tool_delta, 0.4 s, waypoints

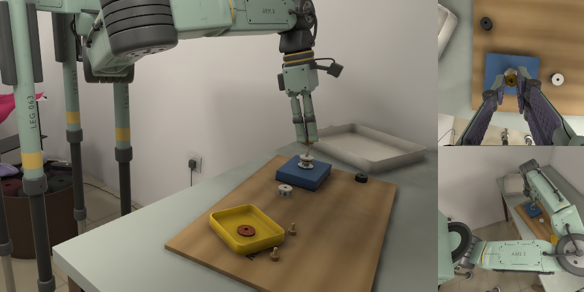R 212 233 750, 25 96 -13, -45 0 -89, 17. Base. Camera 348, 2 35 94, 100 -7 0

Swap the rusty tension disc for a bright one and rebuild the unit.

R497500510500500500491 B500500500
